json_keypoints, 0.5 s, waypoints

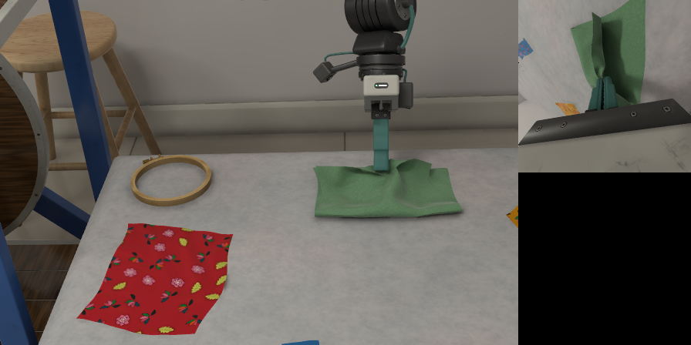R 837 -83 575, -1 -53 -85, 2 85 -53, 2. Camera 796 -1095 1251, -11 82 -56, 99 8 -8
{"arm": {"points": [838.7, -19.1, 677.2, 836.9, -91.8, 581.0, 837.4, -73.3, 569.5]}}

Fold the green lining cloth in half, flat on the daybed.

{"arm": {"points": [842.7, 0.4, 672.8, 839.8, -61.7, 569.6, 840.4, -43.8, 560.8]}}
